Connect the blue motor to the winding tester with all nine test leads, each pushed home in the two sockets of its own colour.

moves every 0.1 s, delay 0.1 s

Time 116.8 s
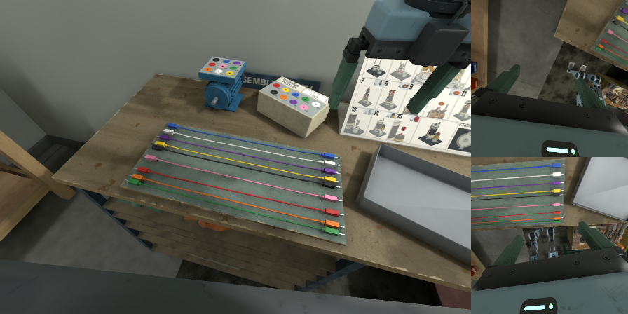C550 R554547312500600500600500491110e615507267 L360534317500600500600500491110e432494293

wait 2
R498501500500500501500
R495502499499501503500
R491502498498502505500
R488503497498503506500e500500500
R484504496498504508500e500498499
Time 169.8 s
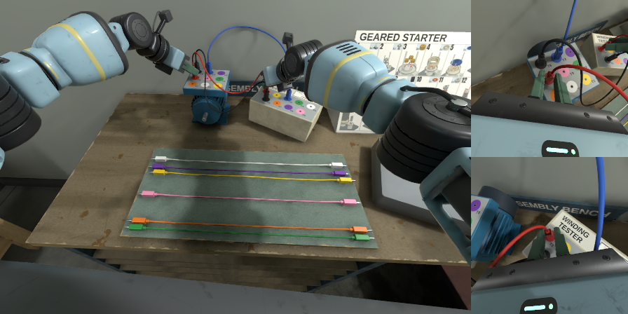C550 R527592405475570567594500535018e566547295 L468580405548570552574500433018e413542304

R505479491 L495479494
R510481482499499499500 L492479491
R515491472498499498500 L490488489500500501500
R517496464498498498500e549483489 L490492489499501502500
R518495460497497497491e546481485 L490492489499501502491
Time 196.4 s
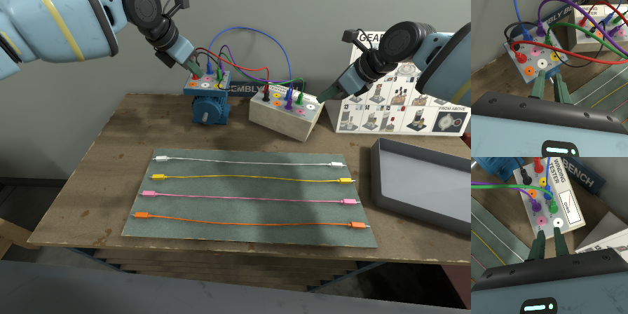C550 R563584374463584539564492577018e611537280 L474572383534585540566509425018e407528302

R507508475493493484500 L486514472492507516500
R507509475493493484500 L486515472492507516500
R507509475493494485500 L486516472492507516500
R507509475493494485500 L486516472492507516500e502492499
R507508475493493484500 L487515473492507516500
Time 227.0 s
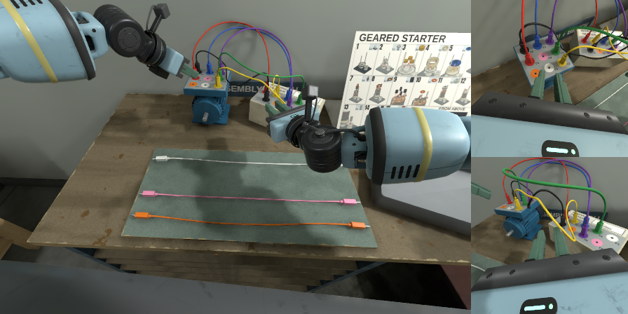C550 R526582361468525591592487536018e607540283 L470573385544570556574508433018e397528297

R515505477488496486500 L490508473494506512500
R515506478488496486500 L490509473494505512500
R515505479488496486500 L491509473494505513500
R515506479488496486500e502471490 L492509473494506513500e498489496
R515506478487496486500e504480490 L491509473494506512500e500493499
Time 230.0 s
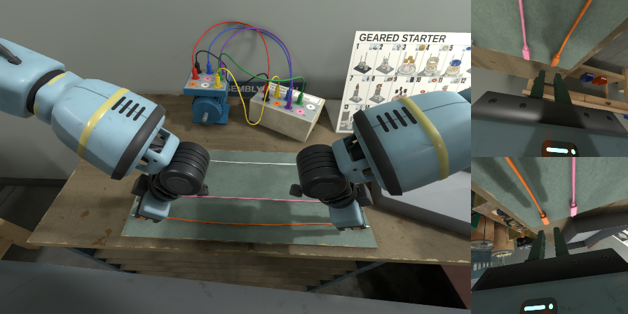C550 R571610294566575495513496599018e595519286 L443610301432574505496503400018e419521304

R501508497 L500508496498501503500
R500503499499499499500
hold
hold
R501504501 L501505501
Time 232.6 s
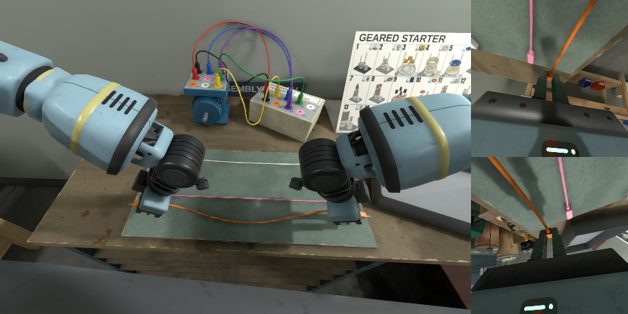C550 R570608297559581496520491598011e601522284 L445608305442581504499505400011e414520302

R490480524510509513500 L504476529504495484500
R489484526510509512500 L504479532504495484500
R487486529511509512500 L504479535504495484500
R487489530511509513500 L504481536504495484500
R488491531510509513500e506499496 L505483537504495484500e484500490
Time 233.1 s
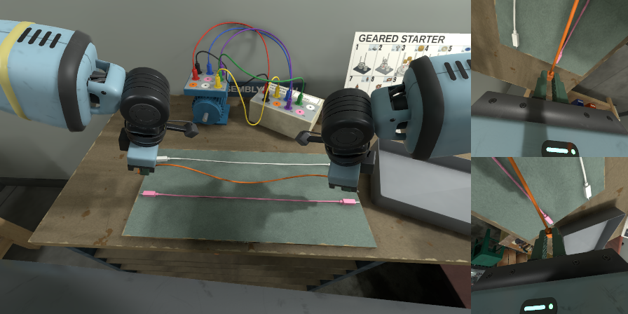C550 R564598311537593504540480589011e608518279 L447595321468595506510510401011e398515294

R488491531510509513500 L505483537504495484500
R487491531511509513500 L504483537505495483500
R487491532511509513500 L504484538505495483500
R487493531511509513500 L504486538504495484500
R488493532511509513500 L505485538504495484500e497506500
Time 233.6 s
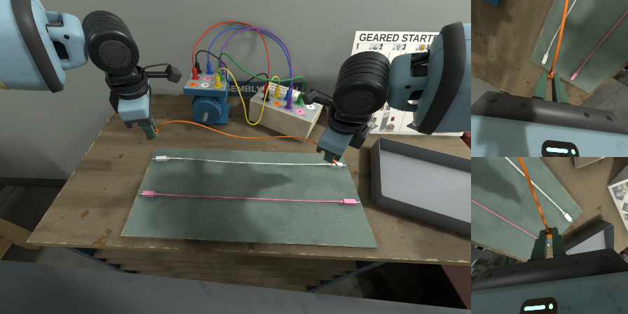C550 R557592328515597518560476576011e611519277 L449585341498599512523512403011e390517289

R488493532511509513500 L505485537504495484500e498507501
R487493531511509513500e499504502 L505485537504496484500e500508503
R487493531510509512500e497504503 L504487537504496484500e500509504
R487493532511509512500e498506503 L505486537505495484500
R487495532511509513500e498509504 L505488536504495484500
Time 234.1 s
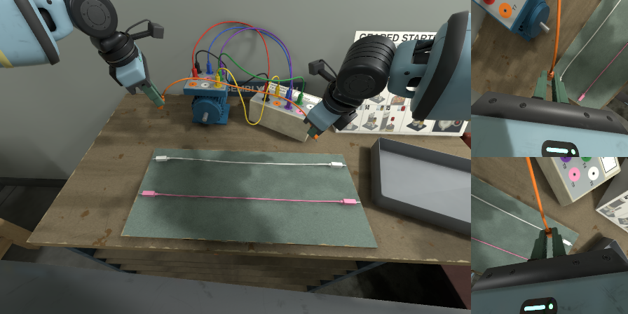C550 R550588345497593536578480559011e610521278 L452577362526594519534510407011e390521291

R487494532511508513500e496508505 L506487536504495484500
R487495532511509513500 L506488536504495485500
R486494534511509513500 L506487536505495485500
R487497535510509512500 L508493535504495485500
R486498538510508512500 L511496534503496486500
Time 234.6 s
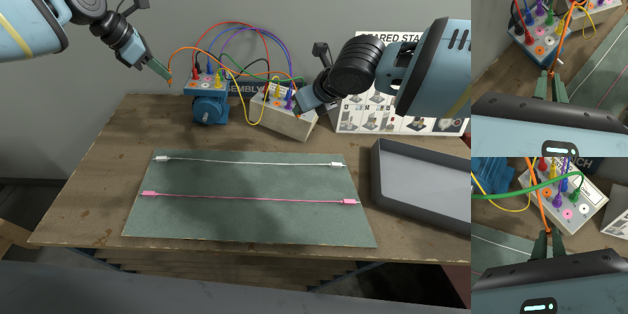C550 R543585363483581556591491541011e608527281 L455570382550581529545504411011e395528296

R486502541508506509500e479514514 L517505526503497490500
R487507541505504506500e473513516 L521514518502498495500
R489507536503502503500e472512515 L520514512501499498500
R492506528502501501500e476511511 L517510509
R496502516e485505506 L510504505500500499500
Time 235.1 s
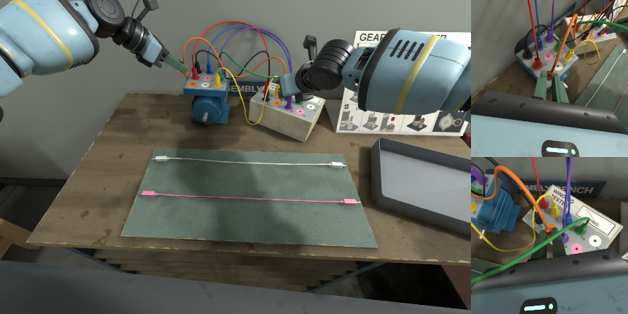C550 R536586384478572566595501531011e596534289 L464573394561571535550500413011e406536302

hold
R501501500
hold
hold
R499503499 L500504500
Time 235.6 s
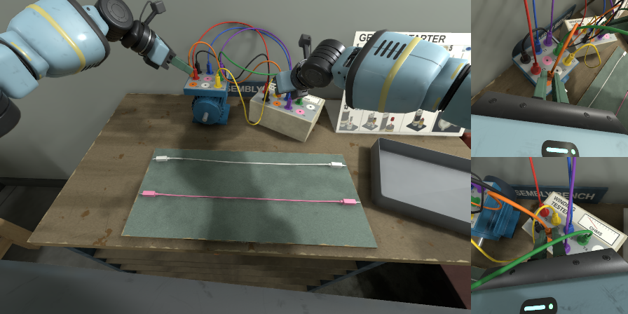C550 R535587389478571567595500531011e592536291 L467574396562571535550500413011e409537303

R498506499 L499508500
R498507499 L499508500
R499505499 L500506500
R500505500 L501505500500500501500
R501507500 L500507500
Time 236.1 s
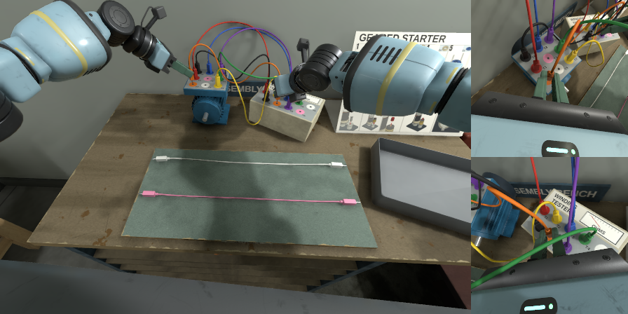C550 R534590388478571567595500531011e592537291 L466577396562571535550500413011e409539303

R500510500499500500500 L500509500499500501500
R500513500498500500500 L499513500498500501500
R500518500497500499500 L500518500497500502500
R500519500496500499500 L500520501e506503502
R500523500 L500523501497500503500e507504503
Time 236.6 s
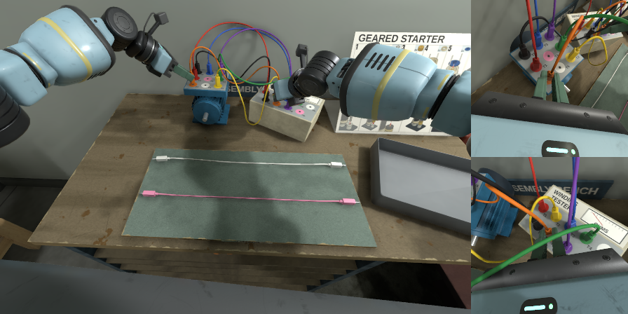C550 R534593389478571567595500531011e591540292 L467580397561571535550499413011e410540305

R499523500495500499500 L500525501496500504500
R500524500 L500523501
L500523501495501504500
hold
hold
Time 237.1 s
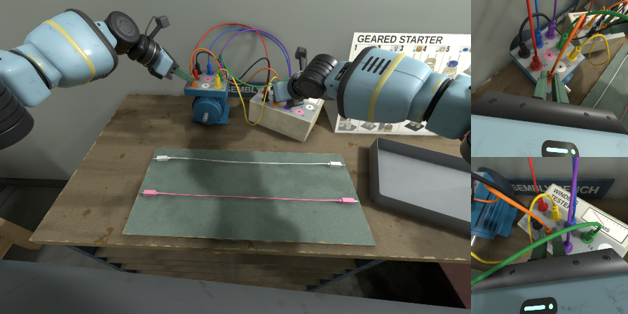C550 R534594390478570568595501531011e590541293 L467582398561571535550499414011e412541306

R499517500495500498500 L500517501497501503500
R499511500497500498500 L500511501498501502500
R499504500498500499500 L500505500499500501500
R499499500499500499510 L500500500500500501510
R499498500499500499507e499495500 L500499500500500501507
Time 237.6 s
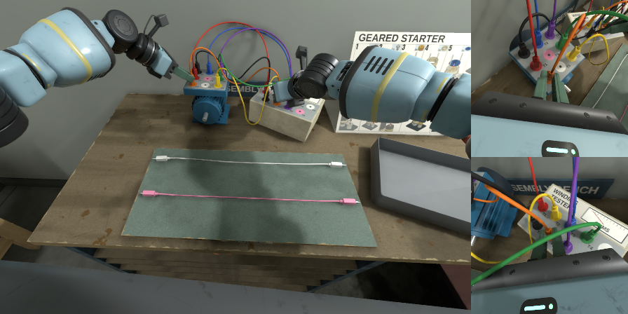C550 R534593389478570568595501530011e591540291 L466581396561571535550499413011e409540304

R500497500e499493499
hold
R500498499 L500498499
R501490495 L497490498
R503480489 L492479496
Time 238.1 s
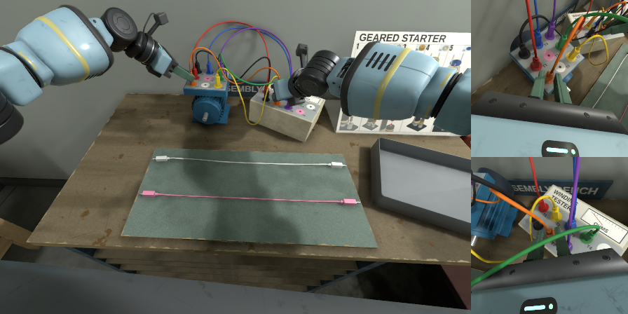C550 R534592388479571567595500530018e591538291 L467580396561571535550500413018e409539303

R506481478500499500500 L486477492
R509489467498498498500 L481484488499501502500e482488491
R513494461495496495500e526483485 L479488485499502505500e481485490
R514496459493494492500 L480490481498503508500
R515500463491493489500 L484498476497503511500
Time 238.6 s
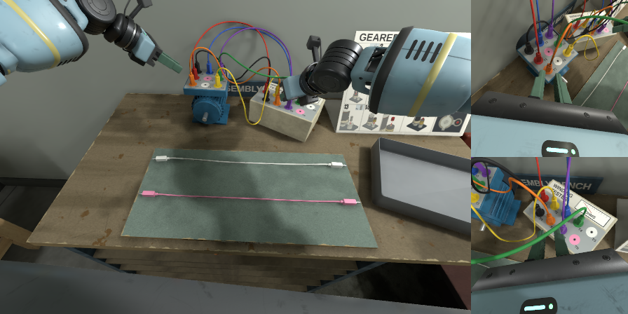C550 R538584375479574564594497534018e603530285 L459570391559573534549501413018e401532299

R515504468490491488500 L489506473496504513500
R514507473489491488500 L493511472496504514500
R514507475489491487500 L495512472496504515500
R514507475489491487500e500489497 L494513471496504515500e495486495
R514506475489491487500 L494513471496505515500e497486495
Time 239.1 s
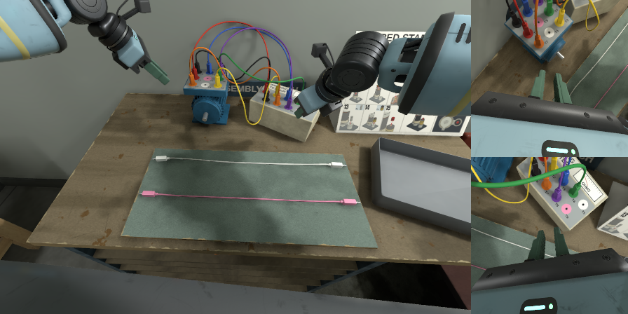C550 R546585357488587548585484550018e609525280 L452572376541587526542507409018e393526294

R513507475489491487500 L495513471495505515500
R513507476490491488500 L495513471495504516500
R514508476490491488500 L495514471496504516500
R514507476490491487500 L496514470496505515500
R513507477490492487500e498497501 L496514470496505515500e504490500
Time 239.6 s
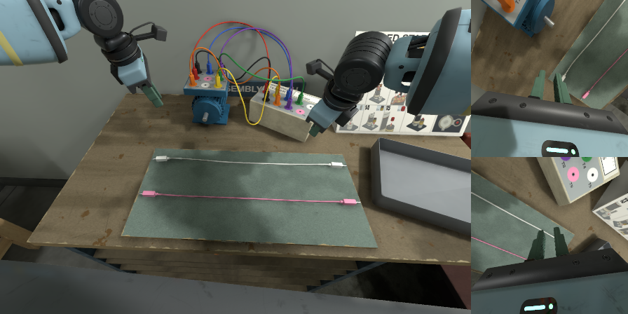C550 R553589344503596529570477567018e609521279 L449579360515597517531511406018e392520292

R513508477489492487500e495495502 L495515471496504516500e506489500
R513508476489491487500e494495502 L496515471495504516500e508492502
R513508476490491487500e495496502 L496515470495505516500e510494504
R513508477490491488500e496497502 L496515470496505516500
R513509477490491488500e495499503 L496516470495505516500
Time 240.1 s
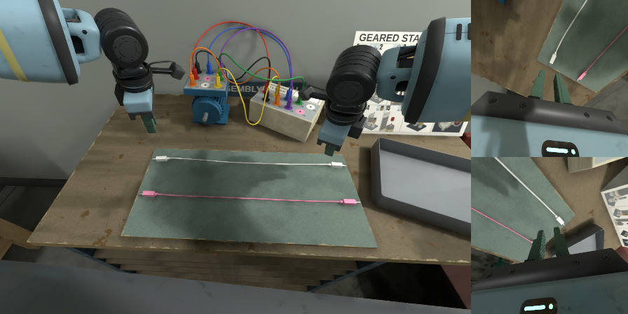C550 R561593331524596513552476582018e607518279 L447587344487599509520512403018e395515292

R513509477490491487500e493498504 L496515471495504516500
R513510477490492487500 L496517471496504516500
R512511478490492487500 L496518471496505516500
R512513479489491487500 L496519472496505516500
R510515481489491488500 L497520476496504515500
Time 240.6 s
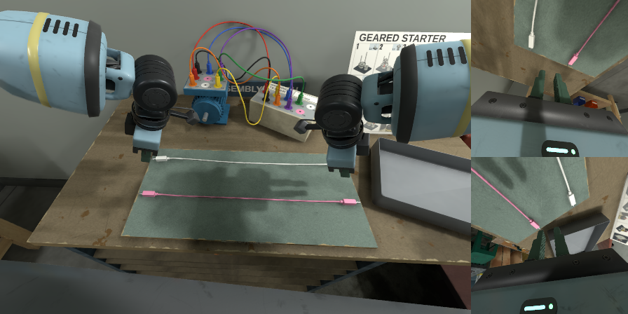C550 R568599318545589502532482593018e604518281 L445596328458591504508508401018e404514297

R508517483490491488500 L498522479495504515500
R507520486491491488500 L499524482496504515500
R506522489491492488500 L500524485497504513500e532516513
R503519492492494490500e481513512 L500521489497503510500e526514509
R501515494494495493500e482510509 L500516493498502508500
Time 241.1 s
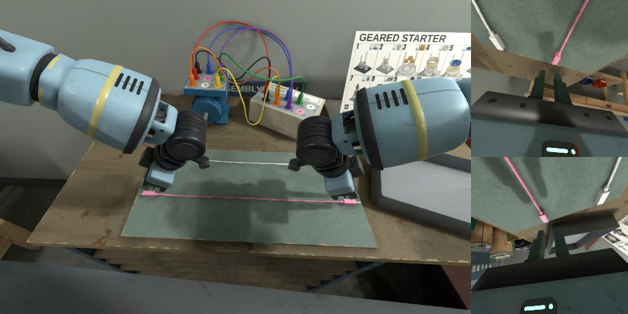C550 R572608309565576495513495599018e596524287 L444608316435576503498502400018e419520303

R500508498 L500508497499501504500
R500505499499499499500
hold
hold
R500504501 L500505501
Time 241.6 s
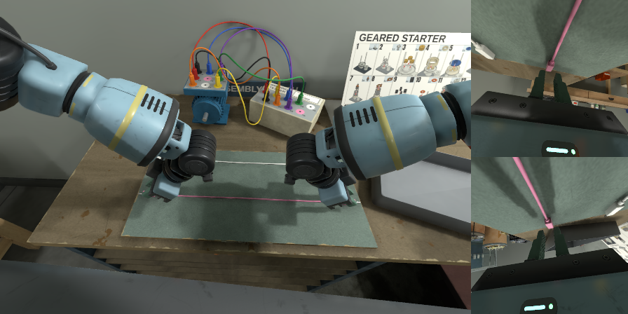C550 R573613308570571494508500600018e591527290 L444613315429571503496500400018e424524305

R500508503500499500500 L500510502
R500511502 L500512502
R500510501 L500510501e498513502
R500508500 L500507500e494513501
R499505500 L499505500e496512501
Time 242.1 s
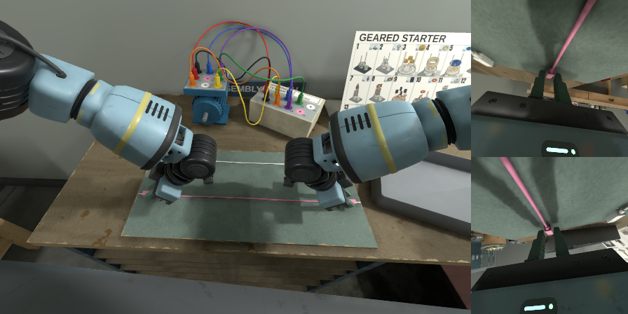C550 R573617308570571495507500600018e590530290 L444617315429571503496500400018e425528306

Le497505500
hold
R501501500500500500482 L500502500500500500482
hold
hold
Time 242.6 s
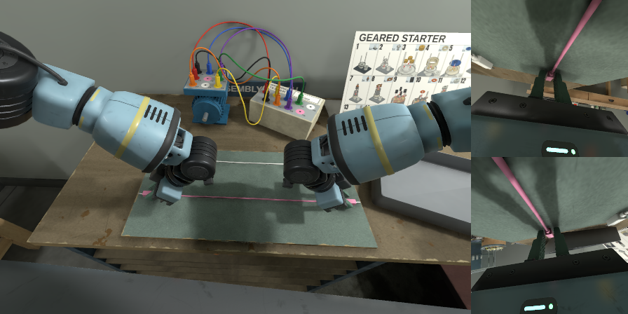C550 R573618309571571495507500600016e590530291 L444618316429571503496501400016e423531307

hold
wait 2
R499493502501501505500 L501493502502498496500
R498483505503502510500 L503483504504495492500
R497475508504502513500 L505474507507493489500
R497473509504503515500 L506473509508491488500
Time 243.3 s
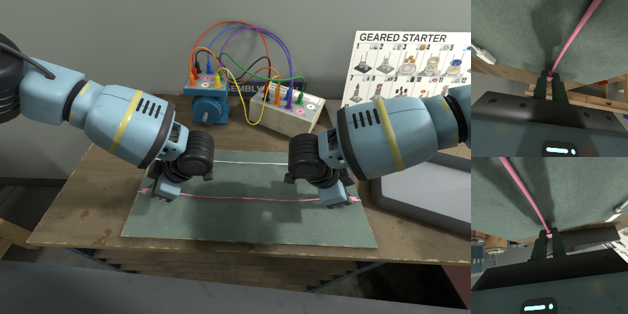C550 R572615309565576496508499600011e594527288 L444614316433575503500504400011e420528305

R497474512504504516500 L506473513508491487500
R497477515504504515500 L507474516508491487500
R497480518504503515500e519489485 L508476519509491487500
R497482520504503515500 L508479521509490487500
R497485522504503515500 L508482523509490487500
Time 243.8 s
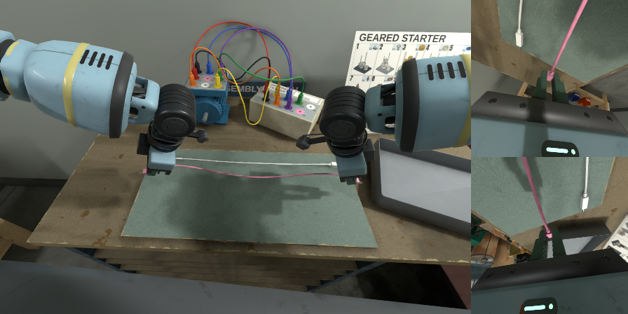C550 R571601317541591499515494599011e607519280 L448600324453588506519517403011e408519300

R497487524504503515500 L509484525509491487500e489494493
R497488525504503515500 L510484526509491487500e492493494
R497489525504503515500 L510484526509491487500
R497490525504503515500 L509485526508491487500
R497490525504503514500 L509486527509491487500
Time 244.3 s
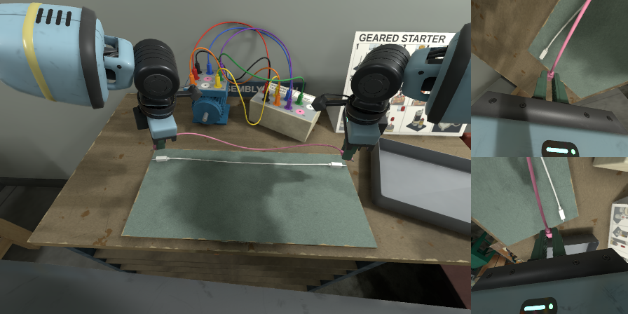C550 R569594330513599505523492597011e614521275 L453591337474595515541525413011e401517296

R497490525504503514500 L509487527509491487500
R496490526505504515500 L510487527509491487500
R496491526505504515500 L510487527509491487500
R497492525504503514500e501507501 L509487527509491487500e496501498
R497492525504503514500e500507502 L509487527509491486500e497501499
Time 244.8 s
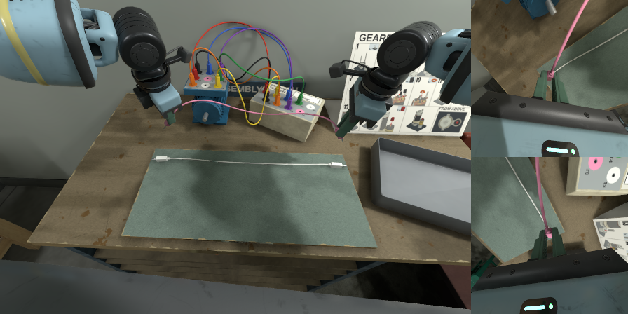C550 R567588344486598513531492595011e617526274 L458583352494596528562525426011e398518295

R496492526505503515500e500511503 L510488527509491486500e497503501
R496492526504503515500e498512504 L510488527509491487500e499504501
R496492526504503514500 L510488528509491487500e500504502
R495493525504503514500 L510489528509491487500
R495494524504503514500 L510489528509491487500
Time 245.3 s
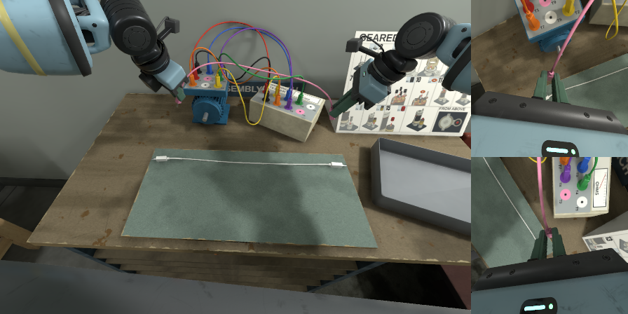C550 R565583359461590521538495592011e616531276 L464576367512589544579518442011e398519295

R494493525505503514500 L511488529509491487500
R493497525504503513500 L511491531509491487500
R489503523503503512500 L513495535508492488500e515508510
R484508519503502510500 L514500539507493490500e521509512
R483511514502501506500 L515504539505495493500e527511514
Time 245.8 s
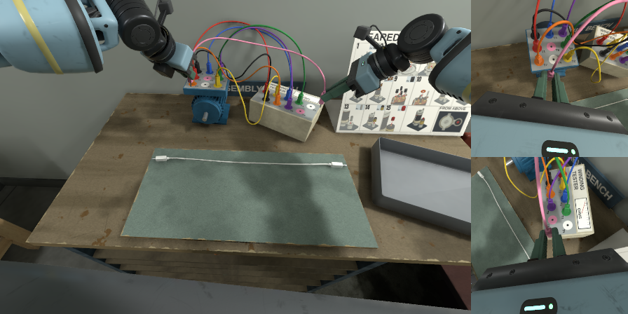C550 R561581372441575530544499590011e611539280 L470571384523576560591505458011e402523298

R484512509501501503500 L514507537503497496500e531513514
R485508507 L513505533502498498500
R486508506 L511505526502499499500
R492506504500500501500 L506505515
hold
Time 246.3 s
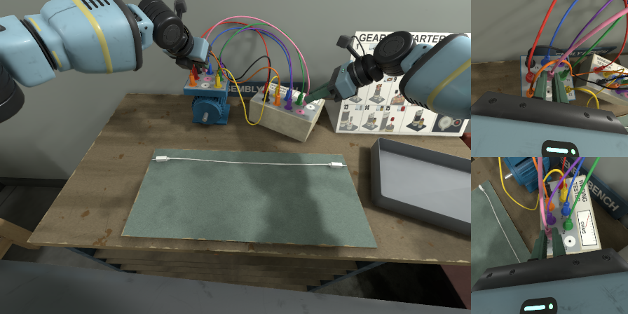C550 R553587378437571532545500589011e604544285 L477574403526571566593500464011e418530305

R500499499
hold
R500500500
hold
hold
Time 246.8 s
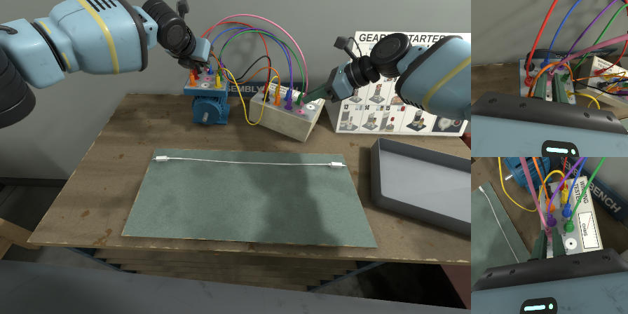C550 R552587378437570532545500589011e604545285 L478574404526571566593500464011e419531306

hold
hold
hold
hold
hold
